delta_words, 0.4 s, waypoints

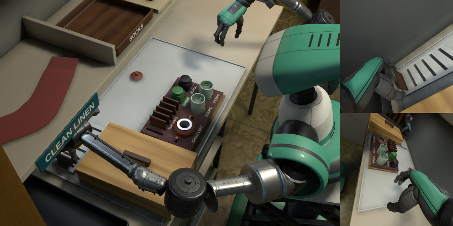R 226 908 1159, 0 100 0, -83 0 -55, 62, tips 15 8 124, 24 85 125, 6 85 125, -10 40 66, -22 39 59. L -333 996 685, -1 100 0, 90 1 -44, 48, tips 15 -3 124, 15 -89 125, 6 -44 74, -10 -41 66, -21 -40 59. Base. Camera 1866, 0 76 65, 100 0 0

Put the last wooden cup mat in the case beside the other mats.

R right 0 open 1t500500500i500500500m500499500r500500500l500500500 L right 0 close 24t500491500i500511500m500500500r500500500l500500499 B500500500
